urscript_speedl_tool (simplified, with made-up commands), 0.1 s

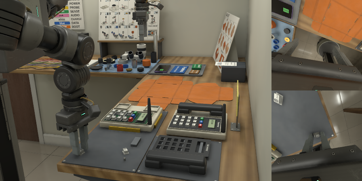R -176 416 766, 0 100 0, -53 0 -85, 24. L 26 211 1455, 0 100 0, -15 0 -99, 110. Base. Camera 1240, -1 31 95, 100 5 0

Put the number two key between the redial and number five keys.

right: speedl(in_tool([0.000, 0.000, 0.000, 0.00, 0.00, 0.00]), a=5)
right: rq_move(223)
left: speedl(in_tool([0.000, 0.000, 0.000, 0.00, 0.00, 0.00]), a=5)
left: rq_move(0)
set_base([0.000, 0.000, 0.00])
